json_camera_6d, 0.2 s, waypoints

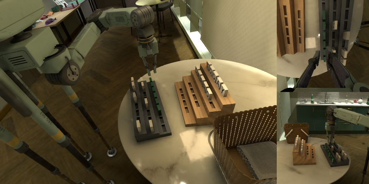R 64 -108 732, 20 73 65, -98 20 8, 17. Base. Camera 1346, -19 -73 -65
{"arm": {"position": [0.064, -0.108, 0.732], "rotation": [0.078, 0.651, -0.755, -0.976, 0.205, 0.076], "gripper": 0.017}, "base": [0.000, 0.000, 0.000]}

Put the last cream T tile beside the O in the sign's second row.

{"arm": {"position": [0.015, -0.074, 0.814], "rotation": [0.101, 0.646, -0.757, -0.975, 0.214, 0.052], "gripper": 0.017}, "base": [0.000, 0.000, 0.000]}
